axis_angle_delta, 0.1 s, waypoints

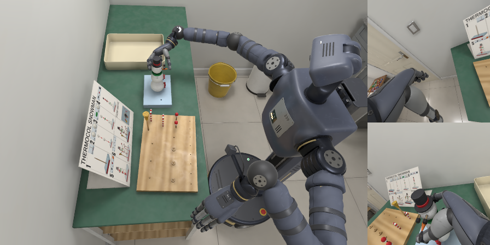R 575 -452 196, 3 85 -52, 100 -4 -1, 89, tips 15 -4 125, 24 102 125, 6 99 125, -10 43 56, -22 41 51. L 462 315 349, 0 0 -100, -92 -38 0, 96, tips 15 12 123, 21 -106 124, 4 -106 125, -13 -107 122, -28 -104 102. Base. Camera 619 468 1090, -12 -53 -84, -99 11 7

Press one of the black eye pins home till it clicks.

right position: 0.2 -0.3 0.4; rotation: -0.50 -0.86 -0.05 0.6; gripper: 9.3; thumb: 0.0 -0.4 0.0; index: -0.1 0.0 0.0; middle: 0.0 0.3 0.0; ring: 0.0 -0.2 0.6; little: 0.0 -0.1 0.4
left position: 0.0 0.0 0.0
base: 0.0 0.0 0.0
